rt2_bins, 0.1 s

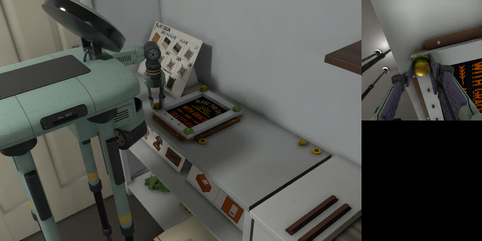R 476 206 66, 0 0 -100, 97 -26 0, 31. Base. Camera -187 -972 848, 46 70 -55, 81 -58 -5

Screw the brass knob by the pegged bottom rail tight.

0 128 128 128 128 128 151 188 128 128 128
